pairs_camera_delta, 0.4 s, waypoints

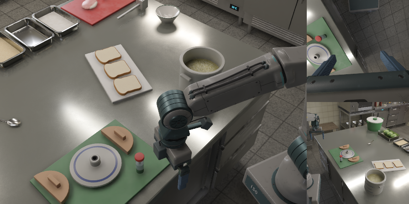R 46 173 961, 0 70 71, 44 64 -63, 110. Base. Camera 1159, 0 -70 -71

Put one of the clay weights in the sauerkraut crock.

position x=+1 y=-1 z=+0 rotation rx=+0.0 ry=+0.0 rz=+0.1 | base forward=+65 left=+3 turn_left=+6.0
